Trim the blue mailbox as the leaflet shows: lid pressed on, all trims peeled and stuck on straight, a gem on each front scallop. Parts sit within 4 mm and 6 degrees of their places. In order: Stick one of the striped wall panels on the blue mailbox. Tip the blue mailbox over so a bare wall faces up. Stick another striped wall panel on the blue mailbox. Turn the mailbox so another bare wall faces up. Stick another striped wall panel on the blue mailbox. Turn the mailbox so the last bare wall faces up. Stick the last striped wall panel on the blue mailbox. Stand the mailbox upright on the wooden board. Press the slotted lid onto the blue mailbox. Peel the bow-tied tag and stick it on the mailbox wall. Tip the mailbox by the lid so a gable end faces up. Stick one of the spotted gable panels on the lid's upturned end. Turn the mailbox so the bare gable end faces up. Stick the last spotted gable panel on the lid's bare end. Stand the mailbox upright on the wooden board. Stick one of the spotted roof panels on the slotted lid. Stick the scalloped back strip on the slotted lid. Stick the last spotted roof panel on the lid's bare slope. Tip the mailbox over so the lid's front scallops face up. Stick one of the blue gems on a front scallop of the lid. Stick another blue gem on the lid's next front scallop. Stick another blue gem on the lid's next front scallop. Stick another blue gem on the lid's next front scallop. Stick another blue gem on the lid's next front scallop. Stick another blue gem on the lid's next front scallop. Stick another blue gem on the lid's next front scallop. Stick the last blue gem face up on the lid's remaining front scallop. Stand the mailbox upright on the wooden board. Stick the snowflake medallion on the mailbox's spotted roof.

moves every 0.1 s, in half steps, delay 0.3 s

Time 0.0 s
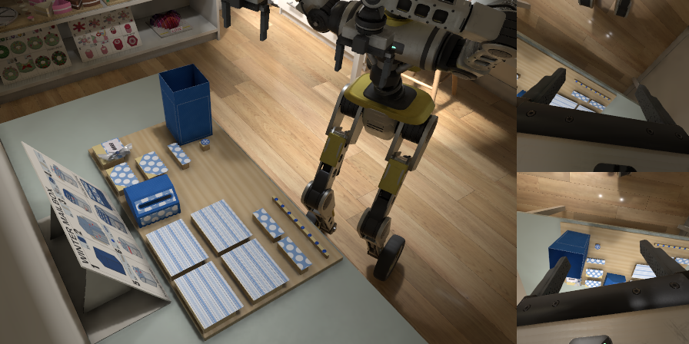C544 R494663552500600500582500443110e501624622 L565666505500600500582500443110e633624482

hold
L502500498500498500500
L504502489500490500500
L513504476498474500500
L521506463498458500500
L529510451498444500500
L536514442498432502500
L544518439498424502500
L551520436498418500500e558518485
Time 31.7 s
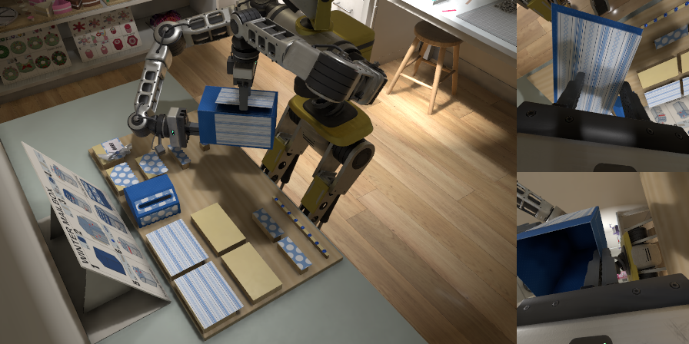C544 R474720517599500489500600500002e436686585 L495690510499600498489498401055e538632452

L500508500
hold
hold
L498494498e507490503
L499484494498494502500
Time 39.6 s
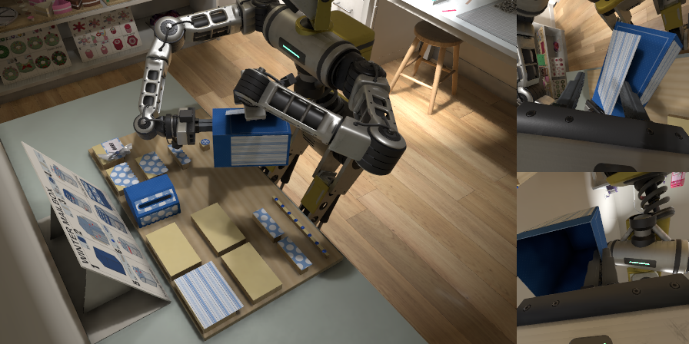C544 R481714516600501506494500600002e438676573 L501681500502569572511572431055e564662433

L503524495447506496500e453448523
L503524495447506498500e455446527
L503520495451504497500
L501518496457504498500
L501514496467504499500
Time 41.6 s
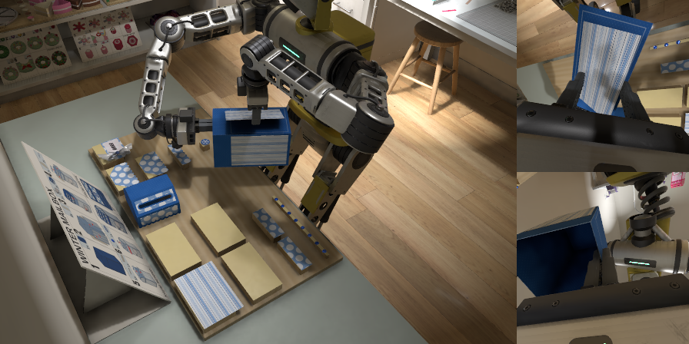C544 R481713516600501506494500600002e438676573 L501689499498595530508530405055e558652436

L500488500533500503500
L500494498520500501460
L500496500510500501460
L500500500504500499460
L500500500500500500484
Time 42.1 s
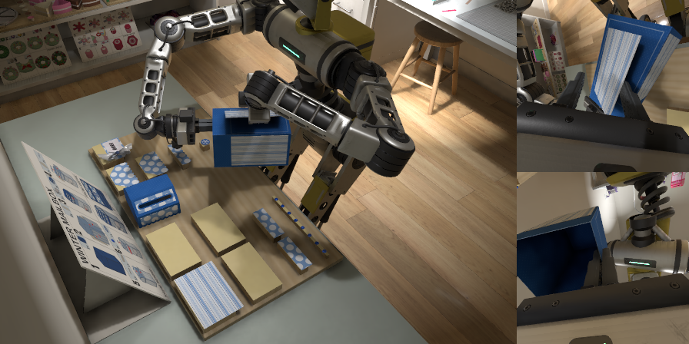C544 R481714516600501506494500600002e438676573 L501684499493570571506571430055e569664433

hold
L500496502
L502492502
L507486503500502500500
L511484504
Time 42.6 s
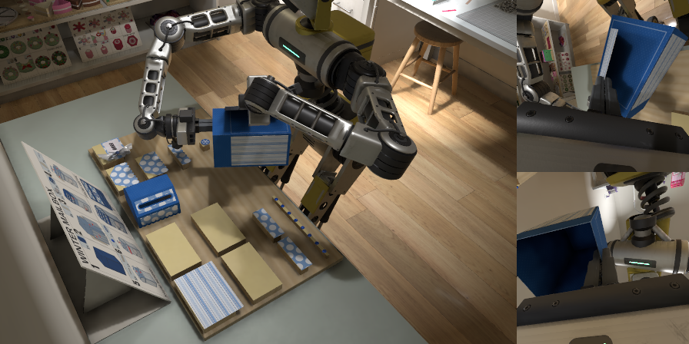C544 R481714516600501506494500600002e438676573 L501684498493567574505574433000e570665433

L511488506500502500500
L511494504500502500500
L507498503
hold
hold
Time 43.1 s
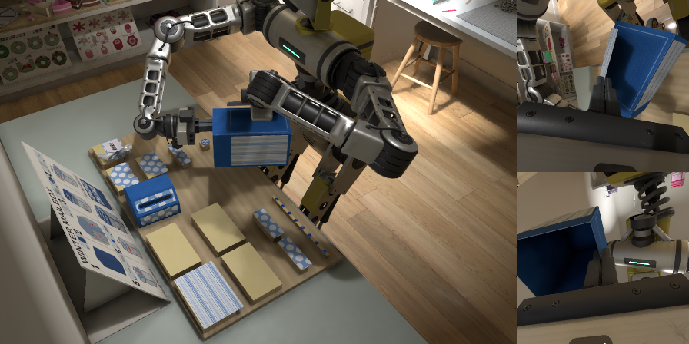C544 R481714516600501506494500600002e438676573 L503681499494567574505574433000e570664433

L500506500
L500512500
L500516500
L500514500502500500540
L500510500500500500540
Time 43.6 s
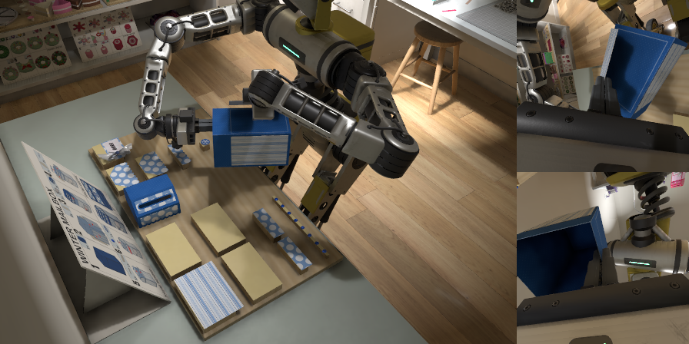C544 R481714516600501506494500600002e438676573 L504681500494567574504574433000e571664433

L500504500500500500540
L500500500500500500524
hold
hold
hold
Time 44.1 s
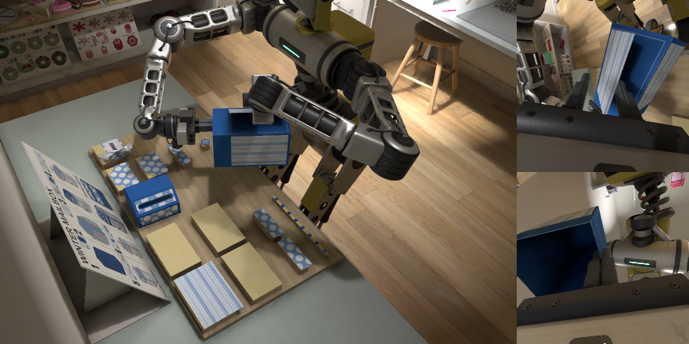C544 R481714516600501506494500600002e438676573 L504684500495567574504574433053e571665433

L500504500494500501500
L500508500484500500500
L500514502471500498500
L500520500461500498500e472468504
L500524498453500497500e465458507
L499526496449498495500e453452513
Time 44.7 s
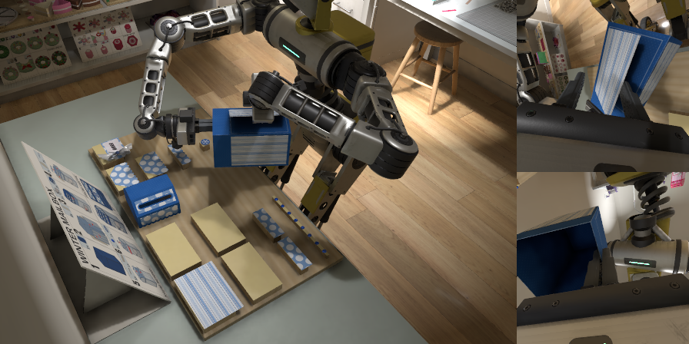C544 R481714516600501506494500600002e438676573 L504685500495573569504569428055e571664433

L499524496447498496500
L501524496447500496500
L501522496451500497500
L499518494457500498500
L499512496467500499500
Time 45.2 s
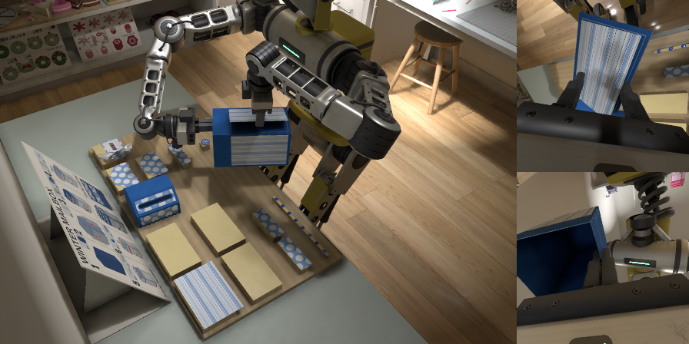C544 R481713516600501506494500600002e438676573 L504691499497594534507535406055e560654435

L500508498479500497500
L502504498490500499500
hold
hold
hold
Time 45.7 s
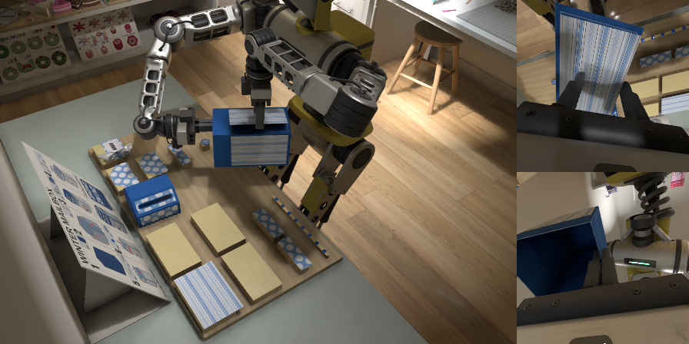C544 R481714516600501506494500600002e438676573 L504695498499600499507499400055e548645441

L500502500
L500506500
L500512498e502500500
L500516498
L500516500
L500516500
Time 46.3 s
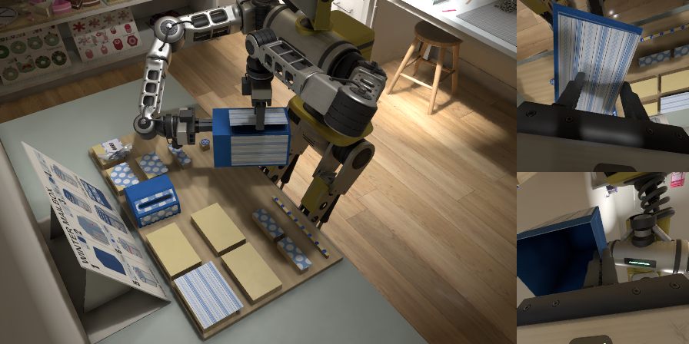C544 R481714516600501506494500600002e438676573 L504696498499600499507499400055e548645441

L500512498
hold
R500498500500500498500 L500504500
hold
hold
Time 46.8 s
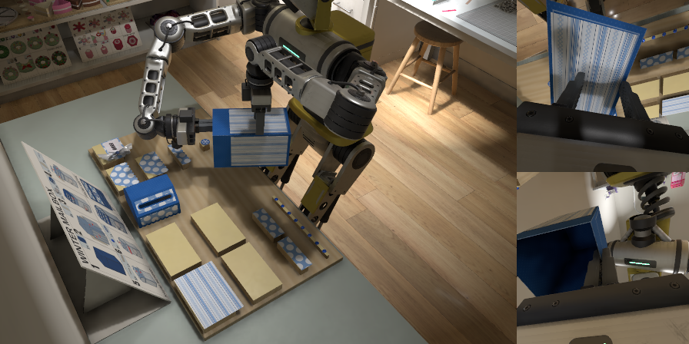C544 R481714516600501506494500600002e438676573 L504700498499600499507499400055e548646441

hold
L500494498
R502496500502500498500 L497486492498496500500
R500494502512500498500 L488478475497484505500
R500490502526500500500 L479476453495470509466
R498480500551500503500e497488510 L471486423496452515500
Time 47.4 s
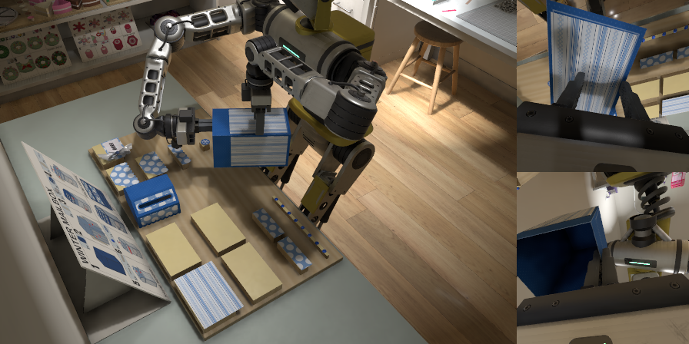C544 R481714516600501506494500600002e438676573 L504700498499600499507499400056e548646441

R498470500572500506500e495482509 L469498397495438519500e560512483
R496464503586500506500e496478511 L475514382495430523500e572522479
R497462505594500504500e496478511 L482528377498428527500e576536481
R495472505598500506500e497484510 L488542376500428528500e578548482
R493482505598500506500e497490507 L492550378502428530500e573550489
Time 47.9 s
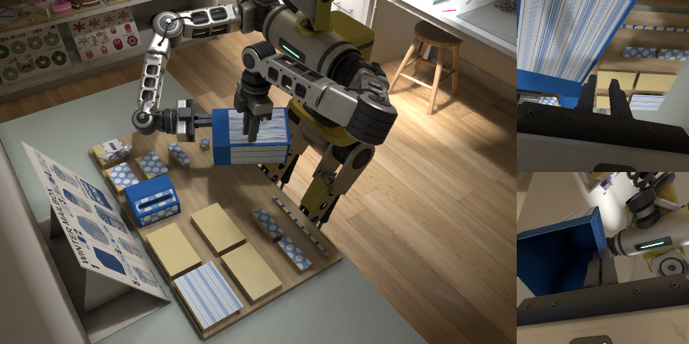C544 R481708516600500506495457590002e438673574 L497696478489599492547499412021e558647438

R493496507592500505500e497502508 L493558382505430532500
R495510507581500504500e500502500 L491564384507432533500
R496516503559500503500e503500492 L488570389509432535500
R498512500539500502500e503500490 L486576393511432537500
R500508500518500501500 L483582399514434538500
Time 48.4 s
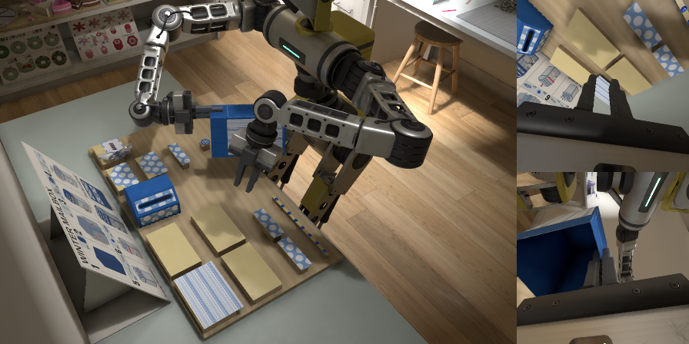C544 R479703518600500506499403525002e437669577 L494709446471594482589520459021e577659434

R500502500506500499500 L480584406516436540500
R500502500 L478584418518442538500
L478576432515450536500
L481558452512464527500
L488538471509478519500
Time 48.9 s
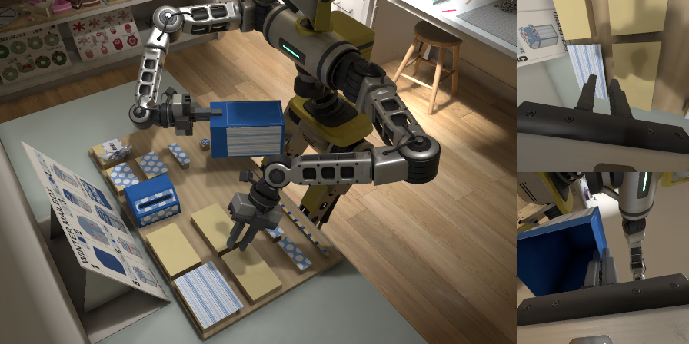C544 R479706518600500506500400500002e437669575 L490730418456585471584551520021e585669434

L492518487503490510500
hold
hold
hold
hold
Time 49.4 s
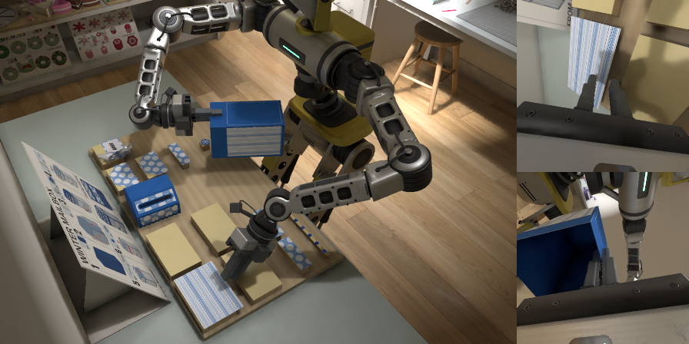C544 R479706518600500506500400500002e437670575 L487741409449579466566561543021e583674434

L498502498
L495506497
L492510497
L489514496500498500500
L489516494
L489516494
L493512495
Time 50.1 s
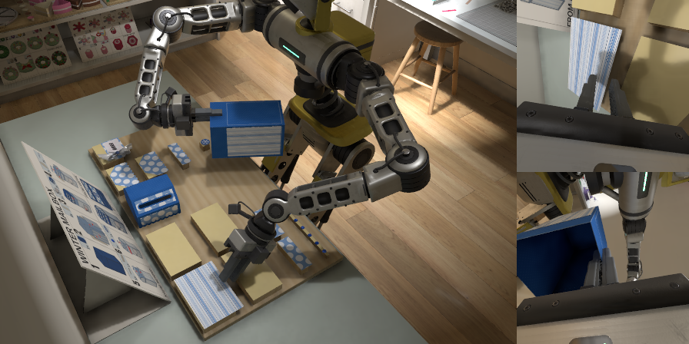C544 R479706518600500506500400500002e438670575 L485742408449579466566562543021e581675434

L495508497500500502479
hold
L498500498500500500500
hold
L498496498
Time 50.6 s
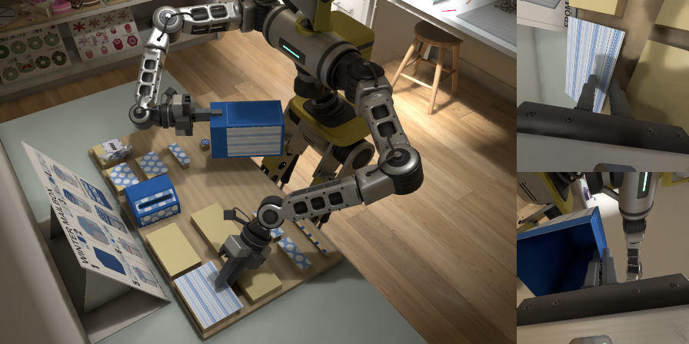C544 R479706518600500506500400500002e438670575 L483746407449579466565562544015e578676433

L498494498
L498490498
L498482500e502488500
L498470498e504482499
L493452497
L498462498
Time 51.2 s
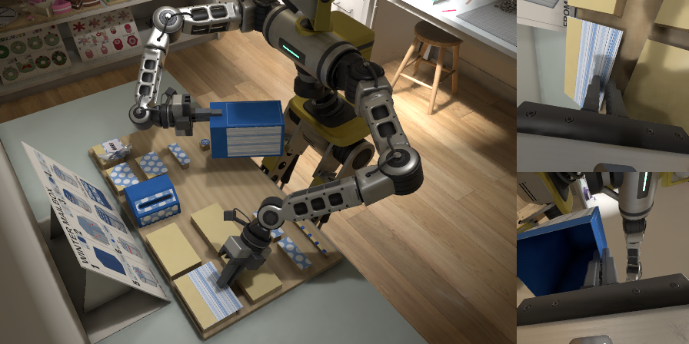C544 R479706518600500506500400500002e438670575 L483746407449579466566561544011e578676433

L489458492
L482452488
L481444495501506496500
L485436508503514492500
L493430535504526485500
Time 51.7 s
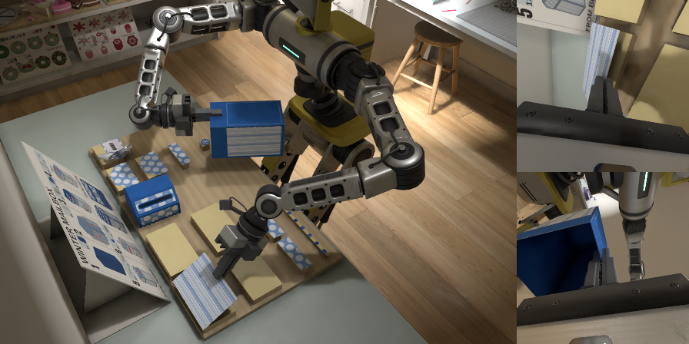C544 R479706518600500506500400500002e437670575 L480734405448578465565563543002e578672433

L501424561504538483500
L512424583505550481500
L519426598505558481500
L522432610508562483500
L523436614508562485500e498476502
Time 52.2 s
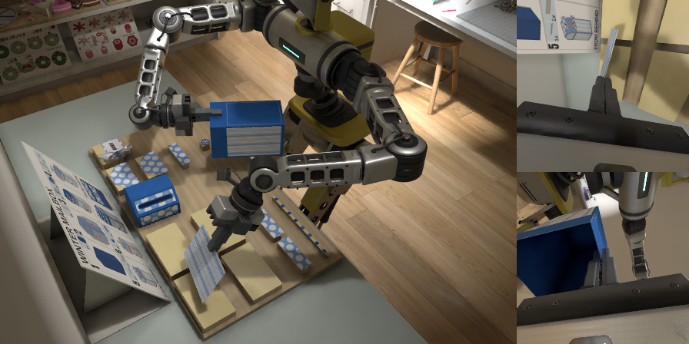C544 R479706518600500506500400500002e438670575 L478715414450584479579554528000e577667433

L523440616508564489500e494474503
L523442618511564492500
L526446620512564496500
L526446622514564498500
L526450623514564502500
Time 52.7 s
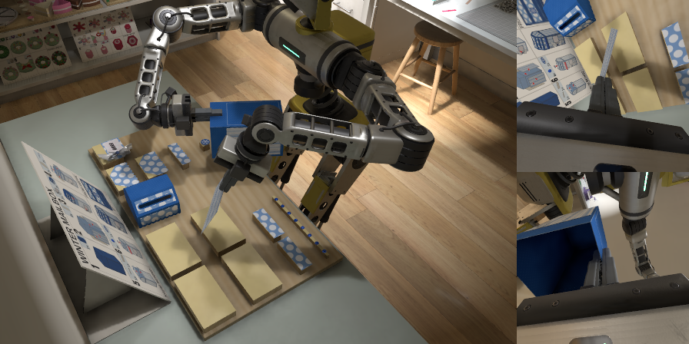C544 R479706518600500506500400500002e438669575 L484697444459590511588543481000e578660434

L526456623517562506500
L527462625518562510500e476492500
L527470627520562513500e472494500
L527484627523560517500e471506498
L526500623523558519500e464512499
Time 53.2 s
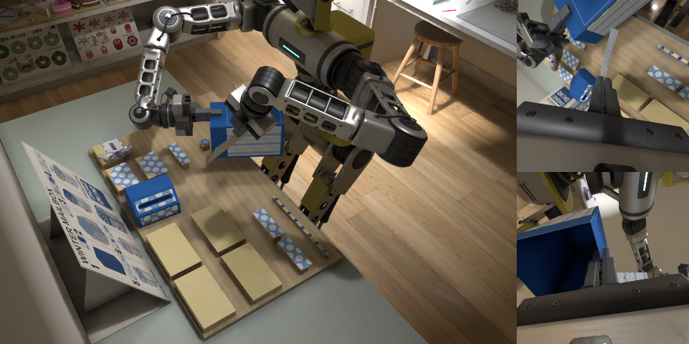C544 R479706518600500506500400500002e438670575 L492684476473586543563549440000e574657434

L524516610523552519500
L520530594523544517500
L514538567518532514500
L508536543512520510500
L505526519507510505500
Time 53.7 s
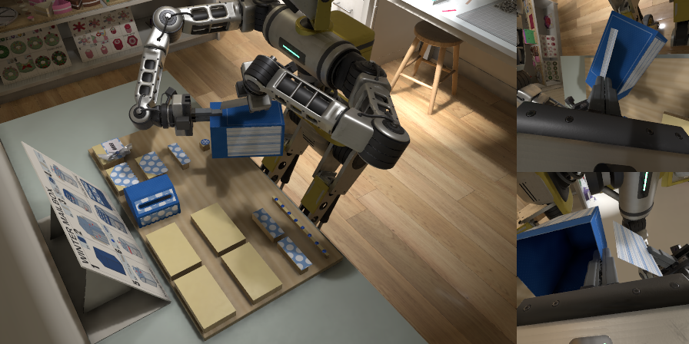C544 R479706518600500506500400500002e438670575 L498682505488574566522567429000e565659434

L503514506502504502540
L500506500500500500540
L498502500500498500540
L500502500500498500515
hold
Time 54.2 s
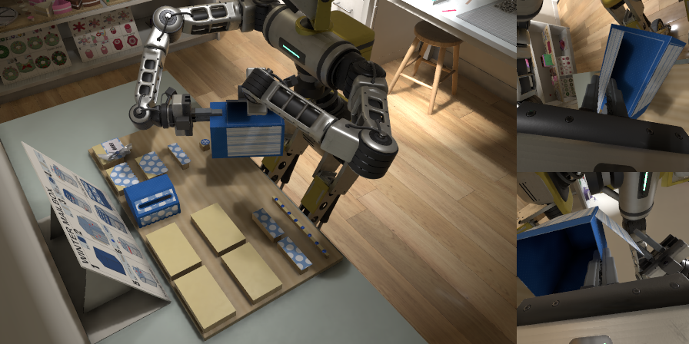C544 R479706518600500506500400500002e438670575 L501690516495567574504574433013e561665433

L500504498494500499500
L498508498484500498500
L498514500471500498500
L500520500461500498500
L502524498453500497500e455440521
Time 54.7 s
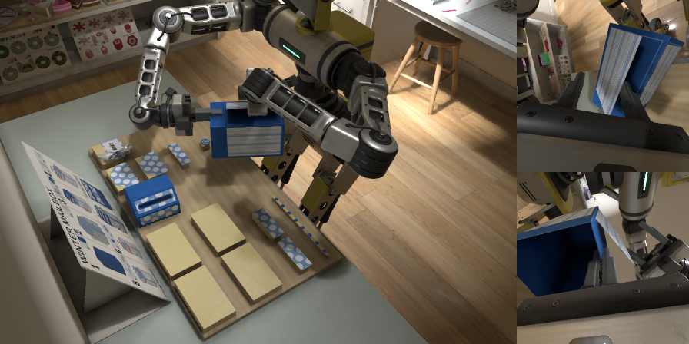C544 R479706518600500506500400500002e438670575 L501691516495569572505572431055e561665433

L500524498449500497500
L499524496447500496500
L501524496447500496500
L501520494449500497500
L499518496457500498500
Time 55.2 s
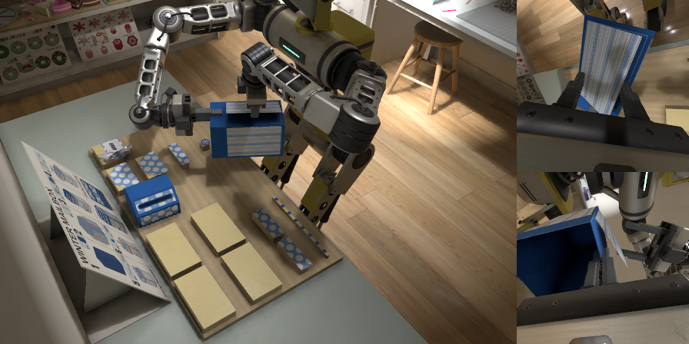C544 R479706518600500506500400500002e438670575 L501696515497592539506539408055e550652438

L499514496469500498500
L499508496480500499500e476472530
L500502498490500499500
hold
hold
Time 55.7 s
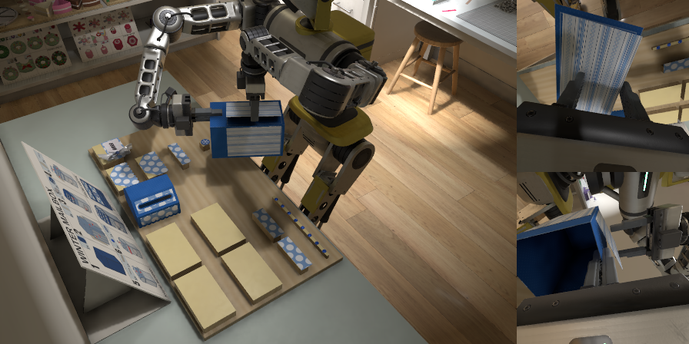C544 R479706518600500506500400500002e438670575 L501701514500600503507503400055e535639449

L502502500
L502502502
L504506501
L504510499
L502514500
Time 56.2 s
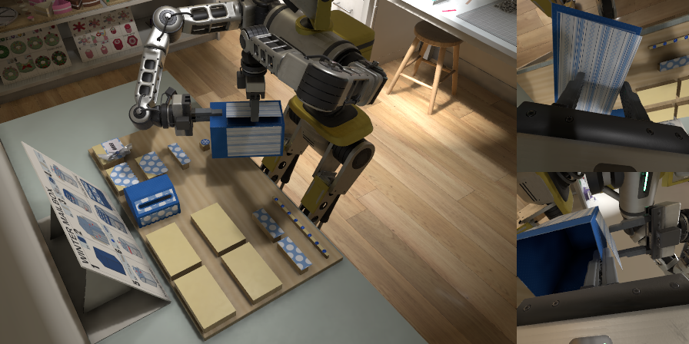C544 R479706518600500506500400500002e438669575 L501702514500600498507498400055e534637451

L502514500
L500514500
L500512498
L500508500
L500506500
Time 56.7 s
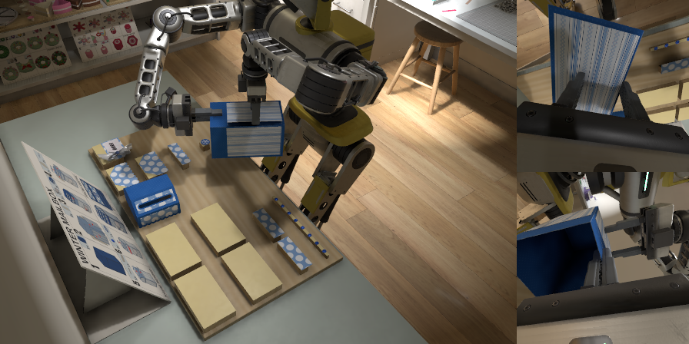C544 R479706518600500506500400500002e438669575 L501704514500600499507499400055e534638451

hold
hold
hold
L500496498
L495488495
L479480483502496500500
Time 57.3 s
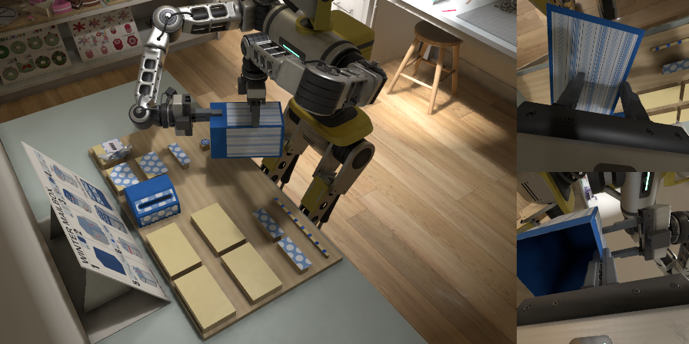C544 R479706518600501506501400500002e438669575 L501706514500600499507499400055e533639451

L461478471507492503540
L440486452509490505540e523516478
L422498437513486506540e521526477
L409514429515484506514e511538476
L406526427515482508500e499544482
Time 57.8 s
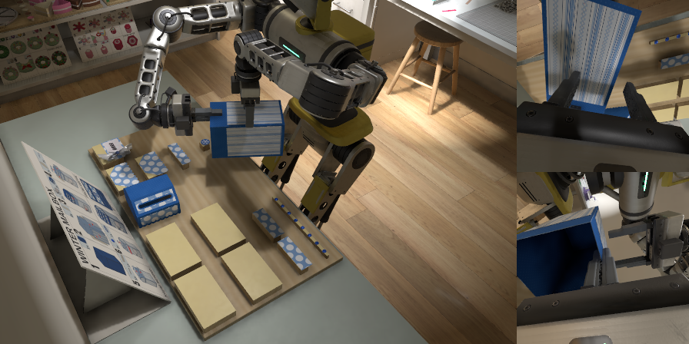C544 R479706518600500506500400500002e438669575 L495702509498600502511502401084e535640449

L406534427515482508500e492546487
R500498500500500502500 L404538427515482506500e485546492
R496492501496500511500 L404544427517482506500e476546500
R492486501489498522500 L405548431517482506500
R492474501481496539500 L408552435517484506500
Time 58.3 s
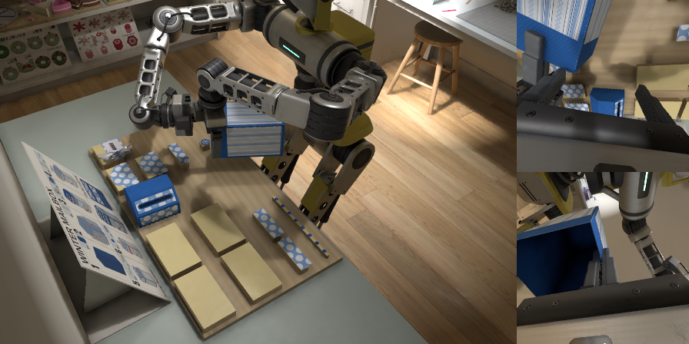C544 R479706518600500506500400500002e438670575 L471708490492598516525517405110e537650444

R494462501476494554500 L408554439517484506500
R507456503471490567500 L415556448515484506500
R523458505470486573500 L427554458513486504500
R539468506471484577500 L446542474510490503500
R550482507471480577500 L465528485507492503500
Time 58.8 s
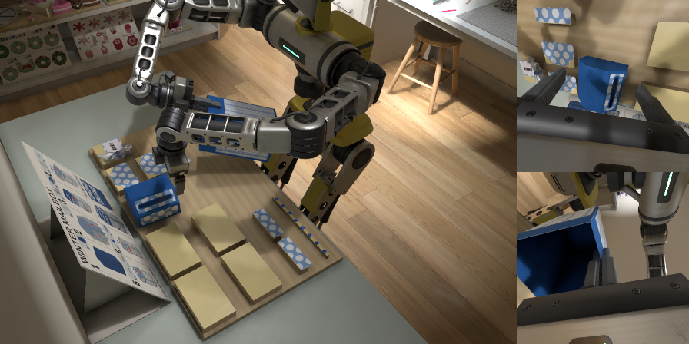C544 R478699518594535507533407515002e438656579 L446721472485594530539533414110e527664446

R552504507475476576500 L481512495
R547524505481474576500
R533542505484474571500 L498500502
R521548503489476562500
R510540503493484546500
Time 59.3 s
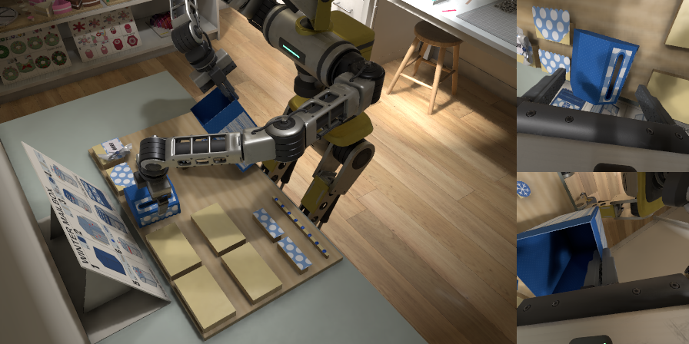C544 R489695520545589504579458545002e453624585 L436729466481592535544540419110e518673454

R502528500496490531500
R498514500498494514500
hold
hold
hold
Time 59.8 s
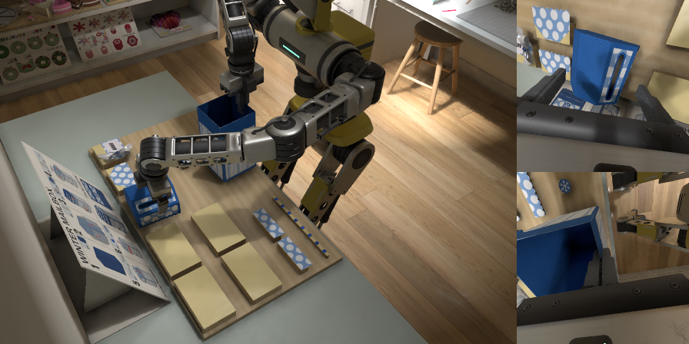C544 R493705520502600500580498560002e475609577 L436730466481592535544539419110e518673454

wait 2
R500508500500500502500 L496506503
R500514500 L495516507
R500516500 L494526511
R500514502 L492534511
L492536513502500500500
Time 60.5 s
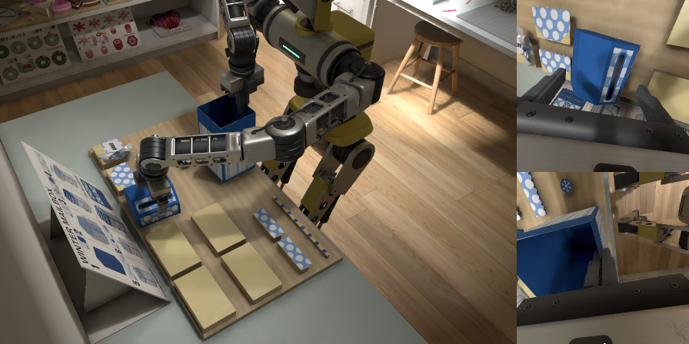C544 R493706520500600500579500561002e476609576 L435730466481592535544539419110e518673454

R500502500500500500528 L494532513
L495524509
L497516507
R500490500
R500474500 L500502500500500500492
